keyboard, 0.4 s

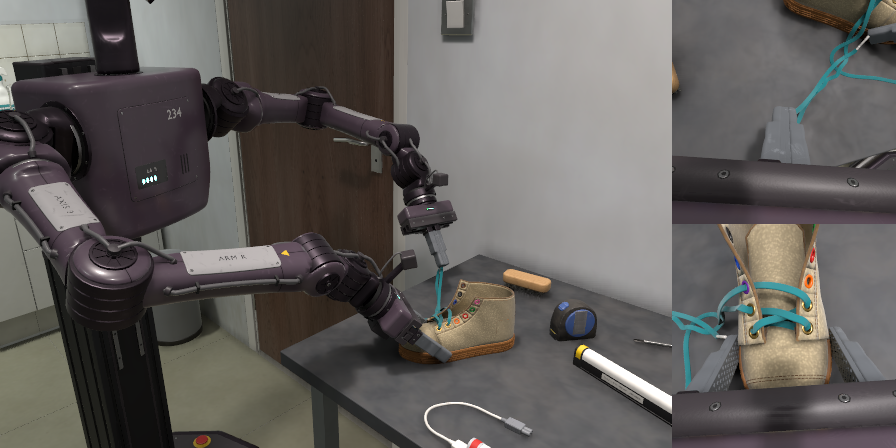R 151 524 827, 73 67 13, 17 0 -98, 80. L 202 475 1044, 25 76 -60, -92 0 -38, 0. Base. Camera 547, -1 35 94, 100 3 0

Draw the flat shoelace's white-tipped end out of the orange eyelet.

R> x10 L> d7 f28 w11
